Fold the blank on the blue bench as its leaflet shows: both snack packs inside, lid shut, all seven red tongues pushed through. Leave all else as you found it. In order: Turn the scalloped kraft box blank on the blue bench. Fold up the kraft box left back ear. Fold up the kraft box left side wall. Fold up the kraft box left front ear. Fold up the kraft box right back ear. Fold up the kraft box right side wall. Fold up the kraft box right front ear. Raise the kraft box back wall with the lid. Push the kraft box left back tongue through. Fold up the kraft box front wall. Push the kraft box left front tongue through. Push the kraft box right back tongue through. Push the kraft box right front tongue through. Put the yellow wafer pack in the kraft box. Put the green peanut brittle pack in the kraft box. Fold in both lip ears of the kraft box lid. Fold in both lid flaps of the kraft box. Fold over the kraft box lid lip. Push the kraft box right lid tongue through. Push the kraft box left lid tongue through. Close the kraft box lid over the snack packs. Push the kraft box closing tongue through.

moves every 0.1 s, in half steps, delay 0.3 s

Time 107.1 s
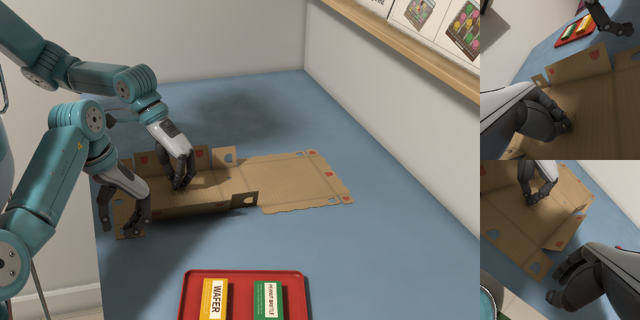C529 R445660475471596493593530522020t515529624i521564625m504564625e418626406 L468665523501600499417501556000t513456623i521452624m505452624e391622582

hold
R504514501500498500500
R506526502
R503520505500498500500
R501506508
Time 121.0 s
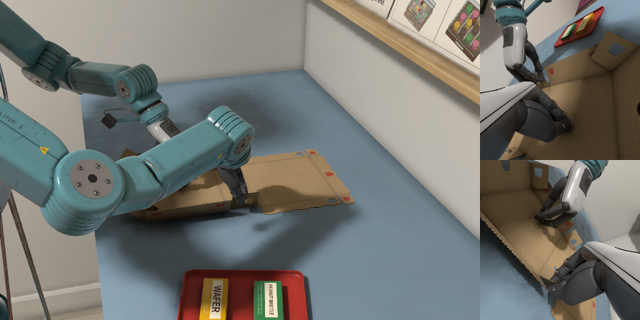C529 R500659502527596505481500598000t515538624i521553625m504552625e448608423 L468665523500600499417501556000t513455623i521452625m504452624e392622582

R483494501
R476496503
R472498502
R469502503
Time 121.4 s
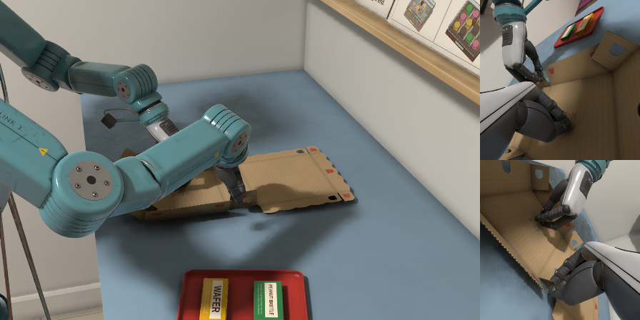C529 R499658502528596505481500598000t515539624i521552625m504552625e448608422 L468665523500600499417501556000t513455623i521452625m504452624e392622582

R468508504
R468514507499510502500
R471518509499522502500
R475520511502528501500
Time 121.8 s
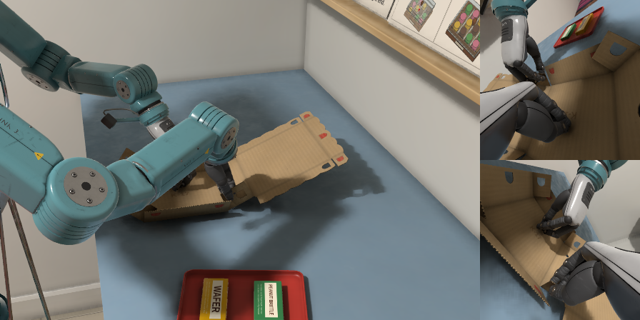C529 R494657502528596505481500598000t514538624i521551624m504552625e446609419 L468665523500600499417501556000t513455623i521452625m504452624e392622582

R481520510502530501500
R487520510500528500500
R488518508500524500500
R490516505
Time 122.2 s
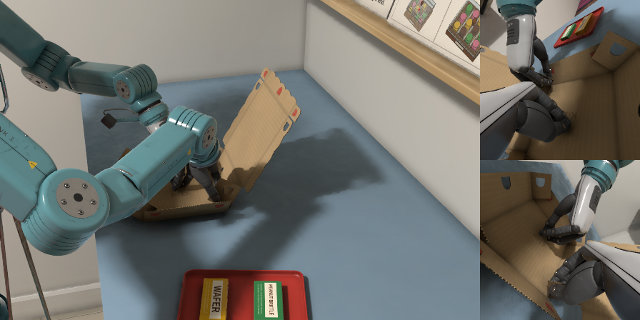C529 R488660504528596501494500600000t514539624i521551624m504551625e443613418 L468665523500600499417501556000t513455623i521452625m504452624e392622582

R493516502
R494514500
R497512500
R499514502
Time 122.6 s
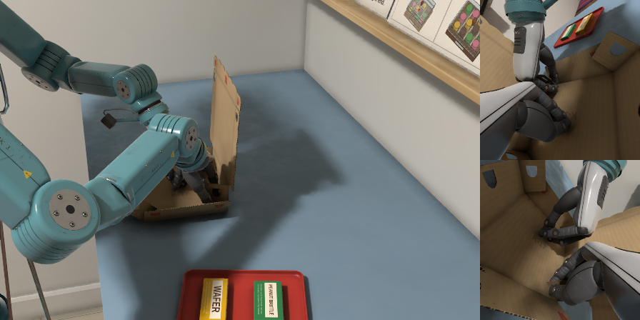C529 R485663505528596497510500599000t514539624i521551625m504551625e439617419 L468665523500600499417501556000t513455623i521452625m504452624e392622582

R497516500
R498516499i500497499
hold
hold
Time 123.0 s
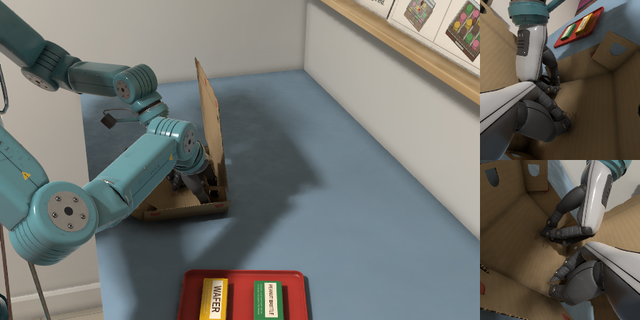C529 R485665505528596497510500599000t514538624i521550624m504550625e439617419 L468665523500600499417501556000t513455623i521452625m504452624e392622582

L497494503t505478489i498515492m500506497
L498474506500498503500t503492496i500502498m500497499
L499446526490492505500t502510501i500490501m500492501
L499430551481488510500t501516502i500487501m500487501
L500426565474486515500t501515502i500488501m500491501
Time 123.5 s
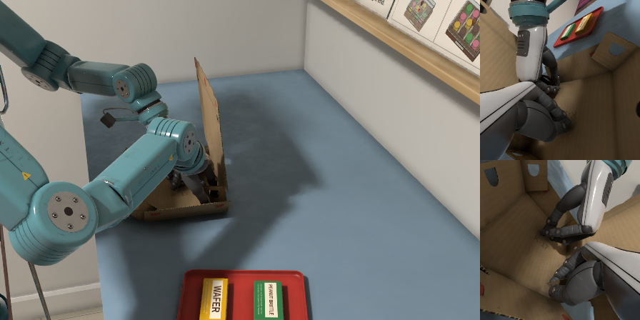C529 R485665505528596498510499599000t514538624i521550624m504550624e439617419 L467664523499600500417500556000t513455623i522451625m504452624e392622582

L503434565472484518500i499493500m500491501
L513466566463482521500i499497500
L524498568455482525500
Rt503510496i500498499 L530514567450482525500m500499500
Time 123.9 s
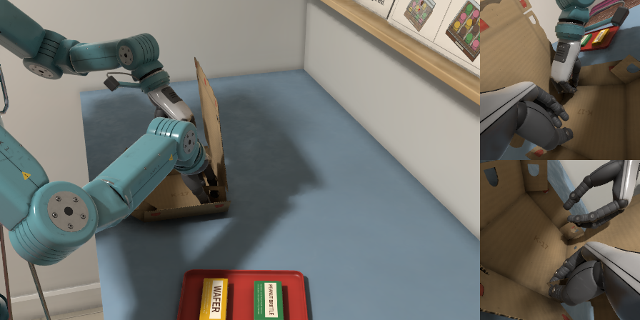C529 R485665505528596498510499599000t514538624i521550624m504550624e439617419 L466649533493599485412501548015t515469624i522438626m504440625e390618590

L530516567450482525500
L528518566450482525500
L529518564451482524500
L529522556455482522500
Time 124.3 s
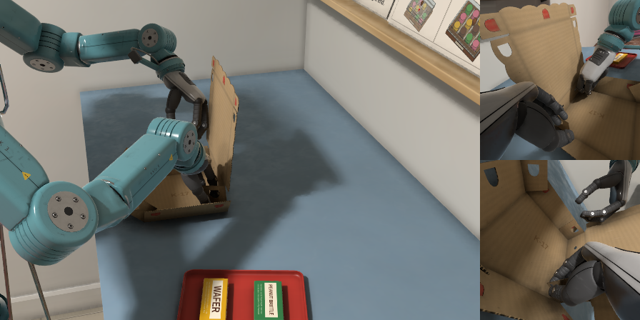C529 R485665505528596498510499599000t514538624i521550624m504550624e439617419 L470648546481585452407499536019t515470624i521436626m504436625e388616594

L528524545462484520500
L526534519477492512500
L525542498
L524546487502498501500
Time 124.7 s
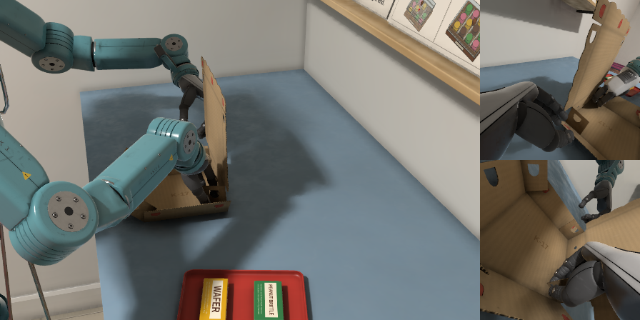C529 R485665505528596498510499599000t514538623i521550624m504550624e439617419 L476651558476559423403494525019t515470624i521436626m504436625e393615592

L524542487
L515526492
L505510497
hold
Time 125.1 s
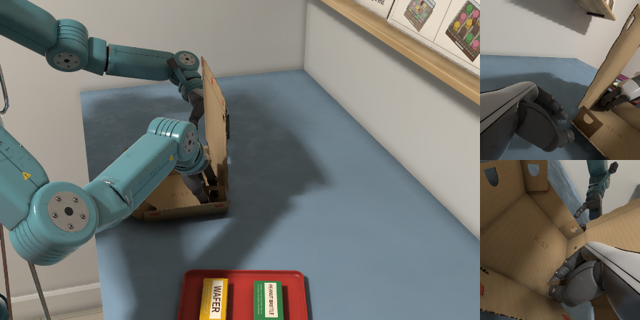C529 R485665505528596498510499599000t514538623i521550624m504550624e439617419 L481659557476553418403492523019t515470624i521436626m504436625e404611585

hold
hold
hold
hold
L502502501
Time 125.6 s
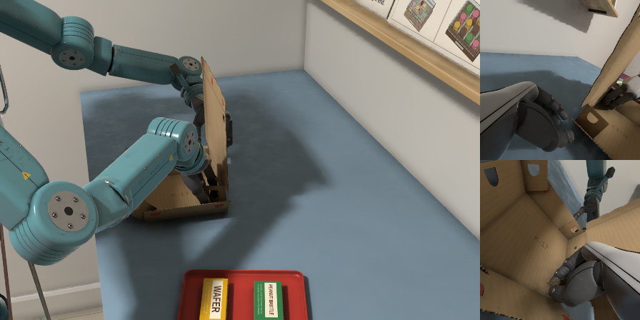C529 R485665505528596498510499599000t514538623i521550624m504550624e439617419 L482661556477554419403492523019t515470624i521436626m504436625e408609582

hold
hold
Rt503511497i500499500
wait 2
R497518497 L509502484
R497520497 L513500469500502500500
L512496468
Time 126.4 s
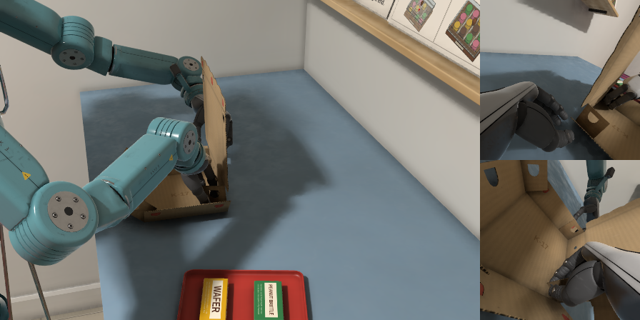C529 R485665505528596498510499599000t514538624i521550624m504550624e439617419 L482661557477554419403492523019t515470624i521436626m504436625e408608582

Rt502510497i500497499 L506492474
L504492474
L502492473
L501492474
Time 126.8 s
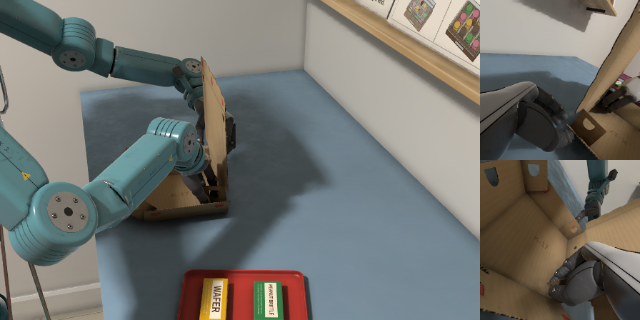C529 R485665505528596498510499599000t514538624i521550624m504550624e439617419 L484660551476554419403492524020t515470624i521436626m504436625e409609580

L500496479
L499498489
Lt501501501
hold
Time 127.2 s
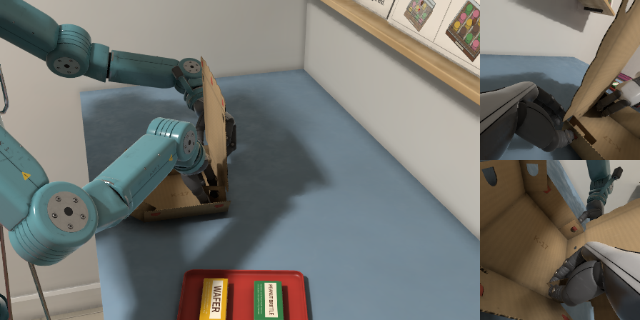C529 R485665505528596498510499599000t514537624i521549624m504550624e439617419 L484658546476554419403492524019t515470624i521436626m504436625e406612580

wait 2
Rt500495500i500499500m500499500
Rt501496500i500499500m500499500
R498520496t502496500i500501500m500501500
Rt502495500i500501500m500501500
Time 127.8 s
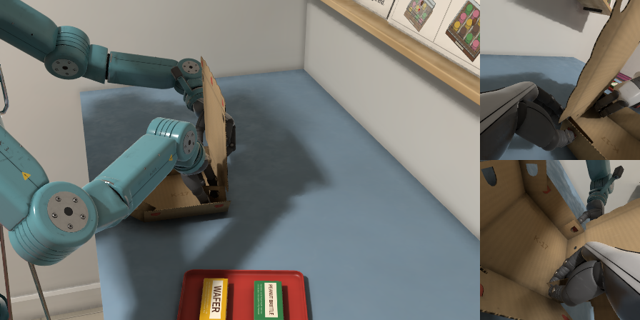C529 R485665505528596498510499599000t514537624i521549624m504550624e439617419 L484658545476554419403492524020t515471625i521436626m504436625e405613580

Rt502493501
Rt502491501
Rt502490501 Lt501500499
hold
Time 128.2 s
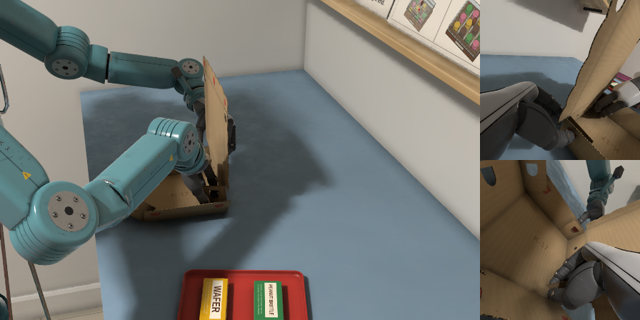C529 R485665506528596498510499600001t514533624i520548623m504550624e439617419 L484658545476554419403492524020t515471625i521436626m504436625e405613580

R498518493
hold
Lt501499500
hold
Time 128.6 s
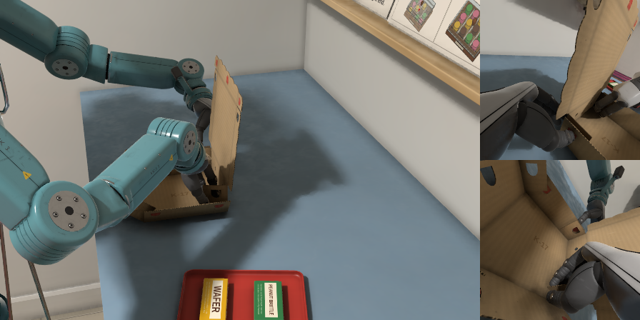C529 R485665506528596498510499600005t514529623i520547623m504550624e439617419 L484658545476554419403492524021t515471624i521436626m504436625e405613580

Li500500499
R498520493 L500502497
R498522493 L501502496
L501500493
Rt501491501 L501500493t500498500m500501500
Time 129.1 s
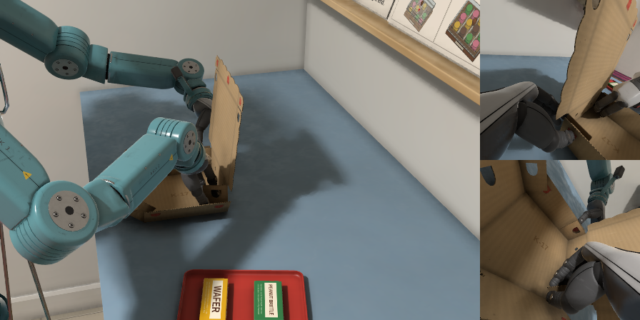C529 R485665506528596498510499600005t514528623i520547623m504550624e439617419 L484658545476554419403492524021t515471624i521436625m504436625e405613579

L499502492t500496499i500502500m500502499
Rt502490501 L501502490t500497499i500501500
R498522490 L502500488i500501500m500501500
Rt503490501 L505500488
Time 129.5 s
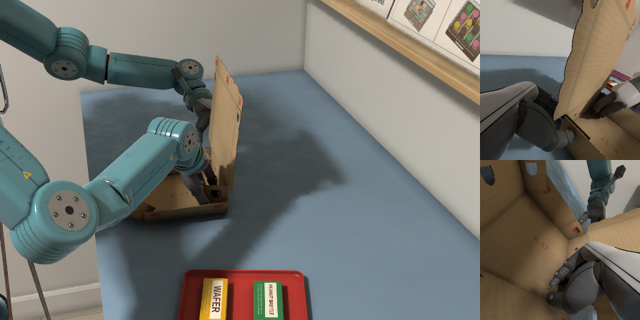C529 R485665506529596498510499600006t514527623i520546622m504550624e439617419 L484658544476554419403492524019t515470624i521436625m504436625e404614579

L503500490
Lt501498500
Rt504498501 Li500501500
Rt504499501 Lt502497500
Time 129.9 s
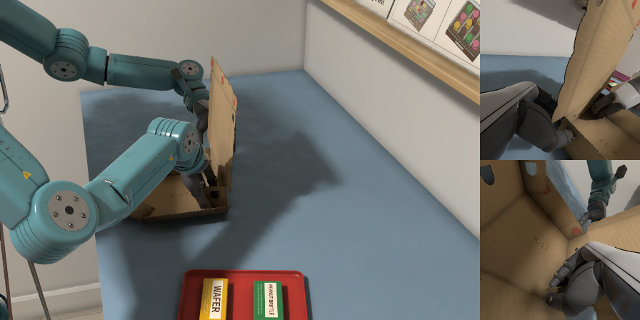C529 R485665506529596497510500600007t514525623i520545622m504550624e439617419 L484658542476554419403492524018t514469623i521436625m504437625e404614579

Rt505500501 Lm500501500
Rt504501501 L501502498i500501500
Rt504500501 L502502507t502498500m500499500
Rt505499501 L500502521t502501500i500499500m500498500
L490506552t501503500m500497500
L479510574500498500500i500498500
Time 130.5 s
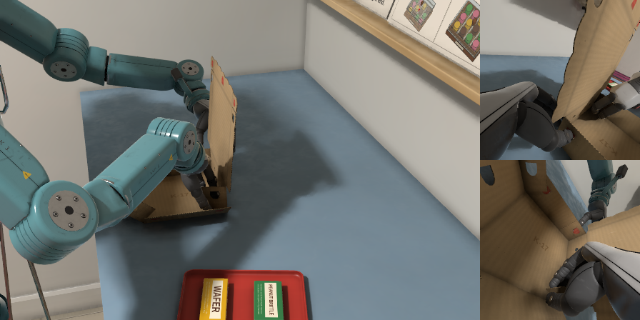C529 R485665506529596497510500600007t514526623i520546622m504550624e439617419 L484658542476554419403492524017t514469624i521436625m504438625e404614579

L456504555502498501500e448516545
L435498521502496501500
L430496499500490503500
L446498493502478507500
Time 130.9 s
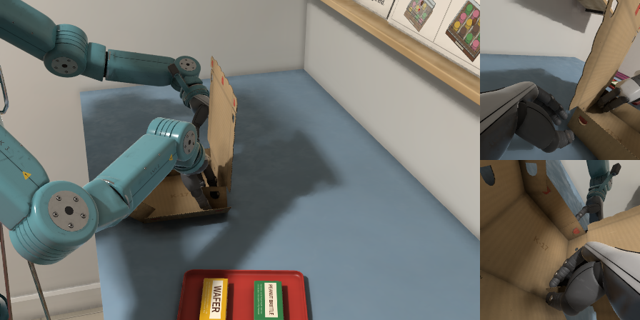C529 R485665506528596497510500600006t514526623i520546622m504550624e439617419 L480659553477554419403492523021t515471624i521435625m504435625e403613582

L457502489502468510500
L461502490504464511500
L461502490505464510500
L462502489504464508500
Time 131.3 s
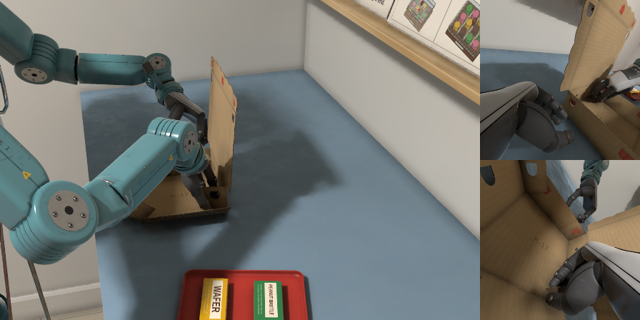C529 R485665506528596497510500600006t514526623i520546622m504550624e439617419 L468658553484555418401488511021t515471624i521435625m504435625e383621591

L463502487502462510500
L463502487502462510500
L462502489505464510500
L463502487505464510500
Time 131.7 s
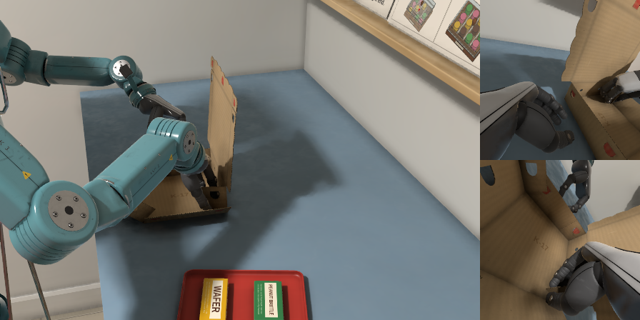C529 R485665506528596497510500600006t514526623i520546622m504550624e439617419 L460659551503557418403482484022t515471624i521435625m504435625e365624595

L463502487504464511500
L463502487504462511500
L463502487505462510500
L463504487505462510500
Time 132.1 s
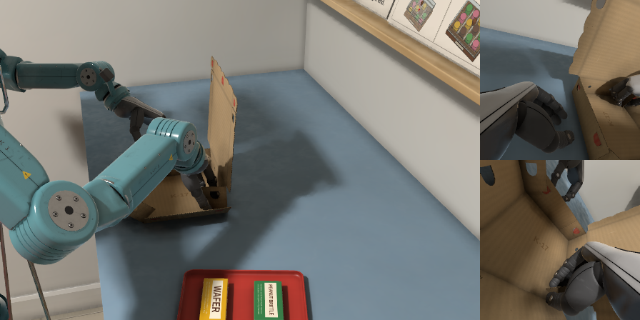C529 R485665506528596497510500600006t514526623i520546622m504550624e439617419 L452659548521561423413476458022t515471624i521435625m504435625e351626591

L463504487505464510500
L465504489505464510500
L460508479505468510500
L452512464504474508500e453496429
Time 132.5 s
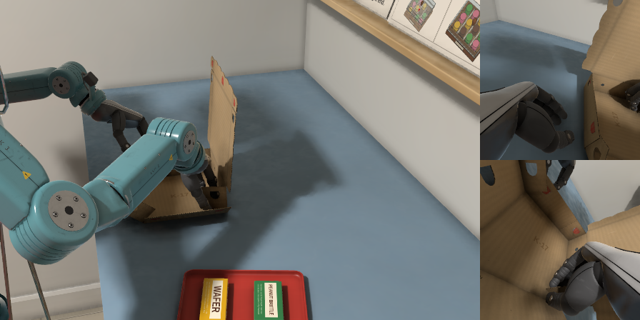C529 R485665506528596497510500600006t514526623i520546622m504550624e439617419 L444659546537565433429472435022t515471624i521435625m504435625e339632577

L459514449503484505500e463492451
L486512439e492500472
L504508446e513506488
L506504471e511504499
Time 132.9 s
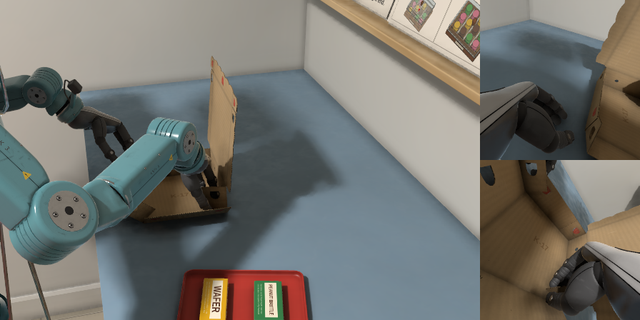C529 R485665506528596497510500600006t514526623i520546622m504550624e439617419 L435661541546569444447471420022t515471624i521435625m504435625e329633559

hold
hold
hold
L512498502499500502500e513504509
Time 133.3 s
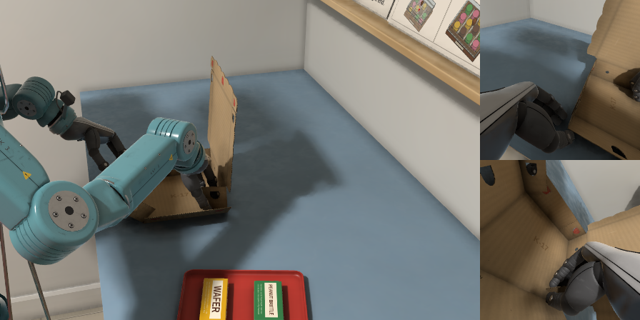C529 R485665506528596497510500600006t514526623i520546622m504550624e439617419 L435662532547570445448471419022t515471624i521435625m504435625e329633555

L520496507e525508516
L523492507e530508520
L525488505e530508520
L527486505e532508512
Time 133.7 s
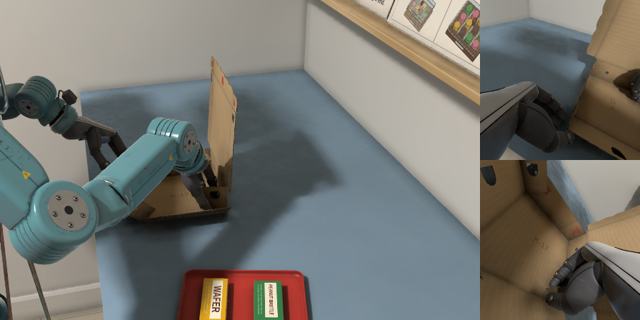C529 R485665506529596497510500600006t514526623i520546622m504550624e439617419 L436661532546569445448471420022t515471624i521435625m504435625e330633556

L529488506t500500501e532508506
L527490505e530508502
L526490504e526506501
L519494503
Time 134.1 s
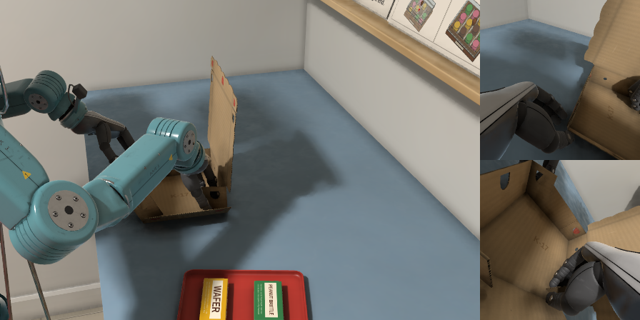C529 R485665506529596497510500600006t514526623i520546622m504550624e439617419 L441659534546569445448471420022t515472624i521435625m504435625e336635560

L513496500
Lt502499500
hold
hold
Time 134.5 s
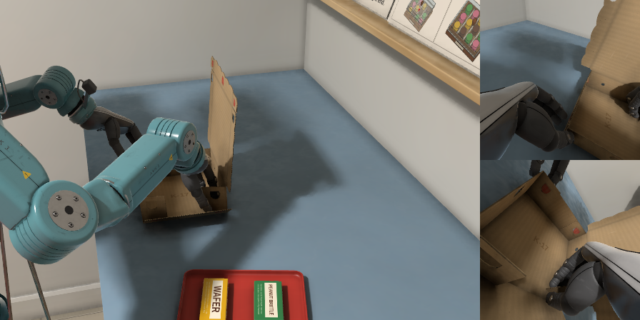C529 R485665506529596497510500600006t514526623i520546622m504550624e439617419 L445657535546570445448470420023t514472625i521435625m504435625e342636560

L503502497t503499499
L505502494
L505500491e507502501
L505500491t503499500e509502508
L505500491e511500512
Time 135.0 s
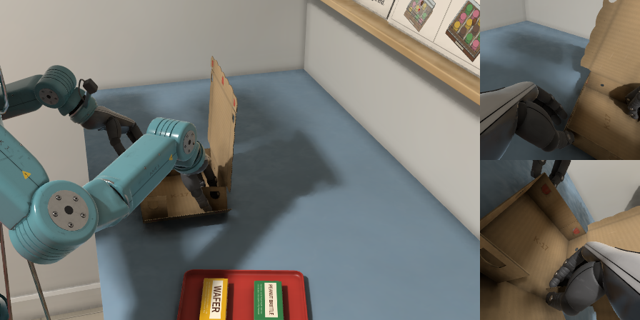C529 R485665506529596497510500600006t514526623i520546622m504550624e439617419 L446657534546569445448471420022t514472625i521435625m504435625e342636560

L505500491t501498500i500501500m500501500e509500511
L504500493t500495499i500504499m500502499e508500506
Lt500494499i500505499
hold
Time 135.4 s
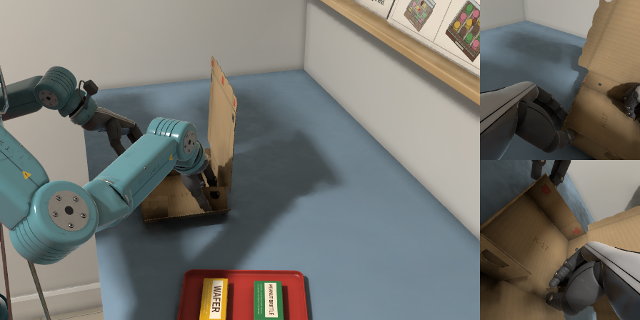C529 R485665506529596497510500600006t514526623i520546622m504550624e439617419 L446657533546570445448471420022t516471624i521434625m504435625e344637561

Lt501497499m500501500
Lt501498499i500504499
L502500501t501491498i500509498m500503500
L496500507t502481494i500515495m500506498
L492480512t504473490i500520493m500508497
L491440513
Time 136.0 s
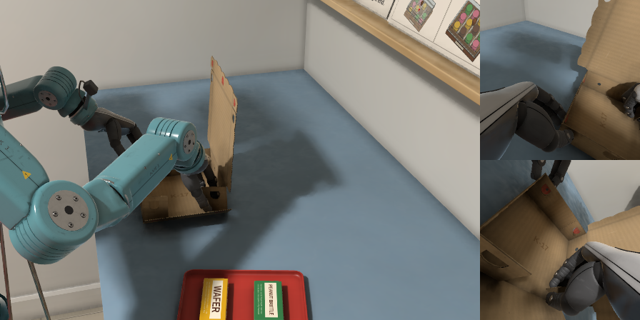C529 R485665506529596497510500600006t514526623i520546622m504550624e439617419 L446657532546570445448471419019t515470624i521434625m504437624e345636562

Rt503494501i500502501 L499424507504506498500i499514495m500505499
Rt502492501 L511442496511520499500t503489495i499509497e546500526
Rt502490501 L521468491517534499500t503488495i499511496m500504499
L522488492521540497500t501509506i500496503m500499503
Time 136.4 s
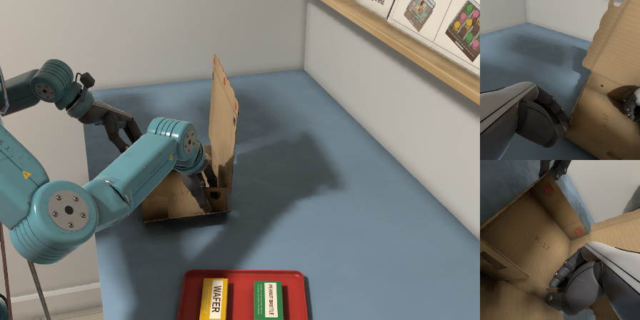C529 R485665506529596498510500600007t514526624i520545622m504550624e439617419 L444651534546569445448470420000t514454619i521446622m504444622e344636564

L514498496515528497500t501508506i500497503m500499503
Lt501505504i499500502m500501502
Rt503492501 L503500500t500499501i500504500m500504500
Rt503493501 Lt500497500i500506500m500504500
